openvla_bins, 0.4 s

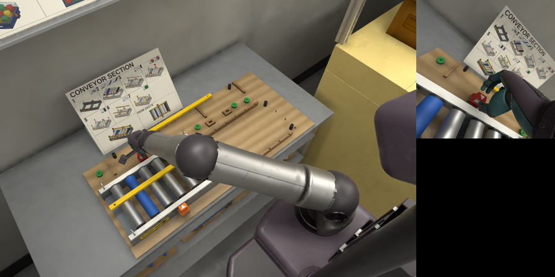R -265 51 1188, -2 51 86, -64 -67 38, 27, tips 15 26 124, 24 67 125, 6 68 125, -10 41 64, -22 39 58. Base. Camera 1130, -1 -56 -83

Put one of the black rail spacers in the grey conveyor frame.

72 118 141 127 114 111 55 128 133 127 128 125 128 128 126 128 128 127 128 128 128 129 128 128 128
